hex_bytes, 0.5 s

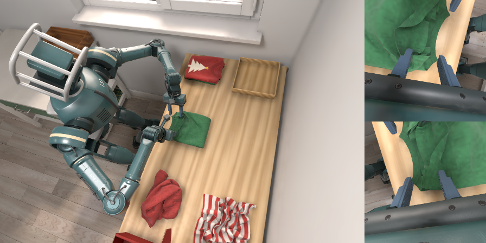R -212 1002 421, 18 90 41, 93 -3 -36, 50. L -180 1001 527, -10 90 -44, -96 4 29, 50. Base. Camera 1045, -13 89 43, 99 14 0

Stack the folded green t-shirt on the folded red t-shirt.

7887FF8D573E7EF7CD8AE78B7F98D88DD7E382B8C8800800800
